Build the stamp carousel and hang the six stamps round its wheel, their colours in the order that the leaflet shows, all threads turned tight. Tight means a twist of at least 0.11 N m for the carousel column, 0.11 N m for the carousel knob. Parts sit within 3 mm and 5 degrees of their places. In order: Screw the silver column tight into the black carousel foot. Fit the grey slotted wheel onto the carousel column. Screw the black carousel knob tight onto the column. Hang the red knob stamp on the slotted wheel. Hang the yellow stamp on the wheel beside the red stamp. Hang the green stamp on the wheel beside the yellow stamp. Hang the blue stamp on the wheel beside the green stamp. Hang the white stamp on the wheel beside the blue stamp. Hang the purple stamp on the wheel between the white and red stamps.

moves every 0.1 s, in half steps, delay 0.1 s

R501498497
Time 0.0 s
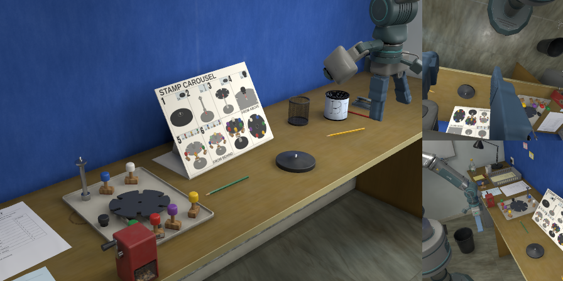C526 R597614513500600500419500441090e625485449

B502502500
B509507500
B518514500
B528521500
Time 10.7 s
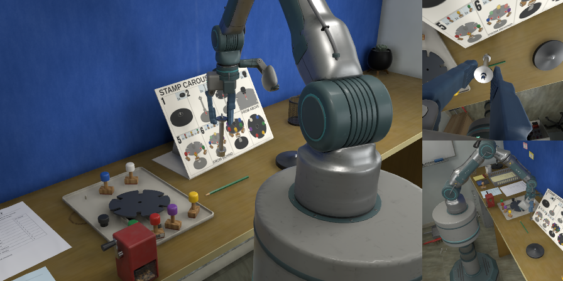C526 R515644580499600500600501506031e536513515

R613502533499520498500
R613504533500520500500
R613502533502520499500
R613502530502520499500
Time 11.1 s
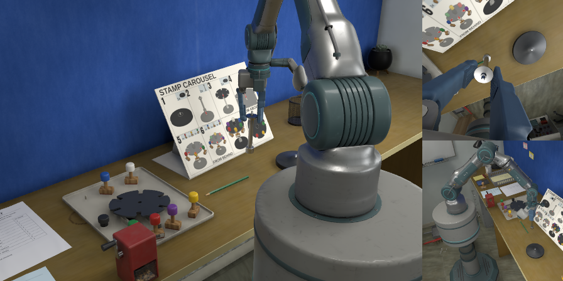C526 R538646587499600499600501492031e548515520

R609500531501520497500
R606502530502520499500
R595502528502518499500
R582502522502514499500
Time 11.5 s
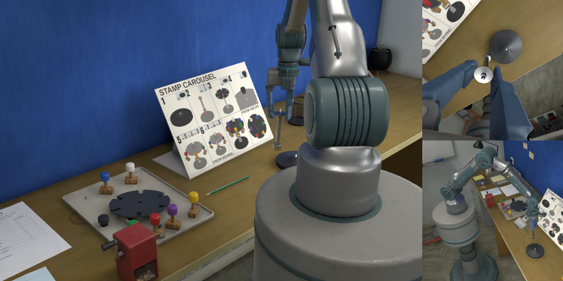C526 R559647594499600500598501478031e559518523

R560506517501510497500
R541510509500508500500
R521514503500506500500
R507514500
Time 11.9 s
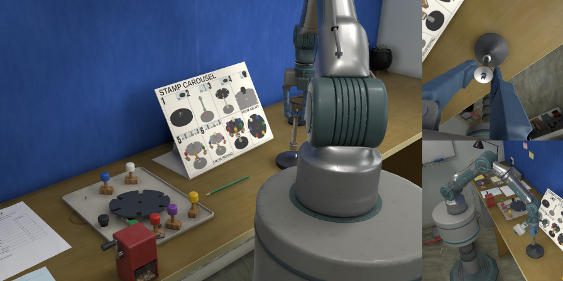C526 R569649596499600500596501472031e565522525

R499508498
hold
hold
hold
hold
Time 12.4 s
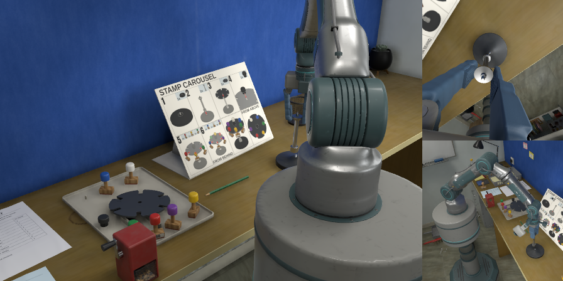C526 R569651597500600500596500472031e564523526

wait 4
R497496495
hold
hold
hold
R504504507498504497500
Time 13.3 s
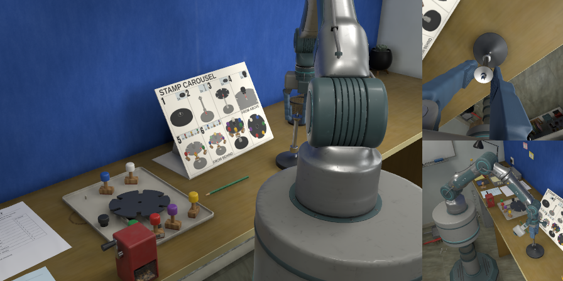C526 R569651596500600500596500472031e564522526

R508514516497508495500
R508518516
R503514508501502497500
R502510499
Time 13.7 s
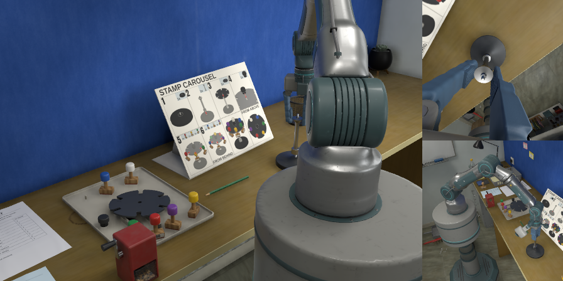C526 R570654599502600498595497469031e564526529

R498508497
R501506497
hold
hold
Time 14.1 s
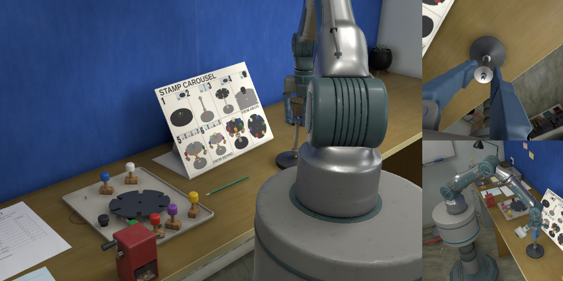C526 R570655600503600499595497469031e564527529

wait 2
R499502494
R500498496
R498498497
hold
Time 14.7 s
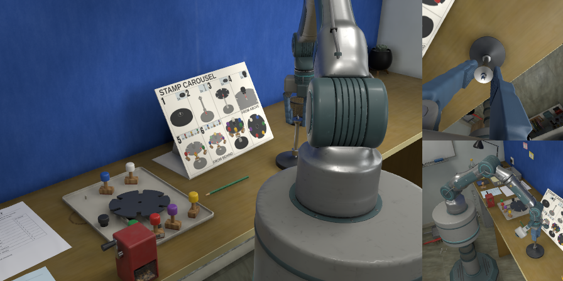C526 R570655600503600498595497469031e564527529

R497498495
hold
R499498494
hold
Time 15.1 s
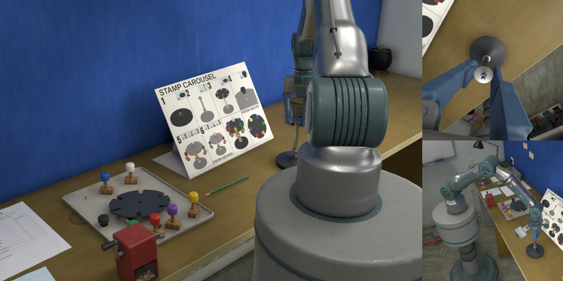C526 R570655599503600498595496469031e564527529

R501498494
R502498496
R503498498
hold
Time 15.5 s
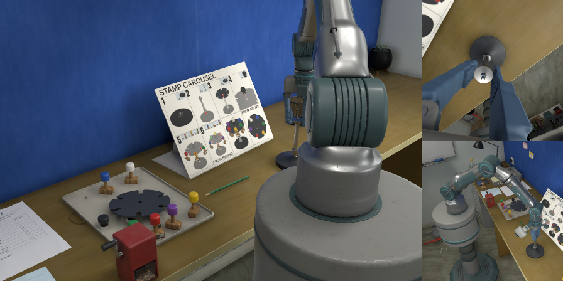C526 R570655599502600498595497469031e564527529

R501498502
hold
R497498499
R496500498
